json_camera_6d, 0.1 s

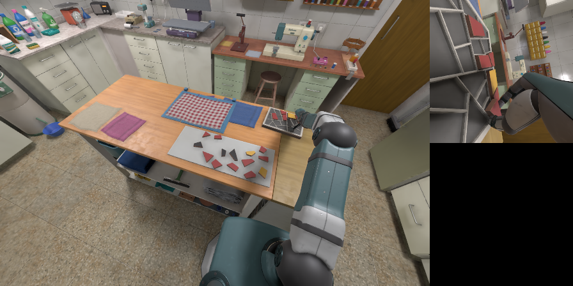R 550 -146 973, 54 29 79, -11 -91 41, 10, tips 15 28 124, 16 62 125, 7 44 69. Base. Head 19 53. Camera 733, 0 -60 -80
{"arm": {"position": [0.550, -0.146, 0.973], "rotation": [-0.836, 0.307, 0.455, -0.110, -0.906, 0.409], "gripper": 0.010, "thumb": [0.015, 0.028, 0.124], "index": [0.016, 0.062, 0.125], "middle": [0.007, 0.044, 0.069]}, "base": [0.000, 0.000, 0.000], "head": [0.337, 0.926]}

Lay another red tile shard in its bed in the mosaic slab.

{"arm": {"position": [0.550, -0.146, 0.972], "rotation": [-0.835, 0.306, 0.458, -0.108, -0.906, 0.409], "gripper": 0.007, "thumb": [0.015, 0.030, 0.124], "index": [0.015, 0.061, 0.125], "middle": [0.007, 0.044, 0.069]}, "base": [0.000, 0.000, 0.000], "head": [0.337, 0.926]}
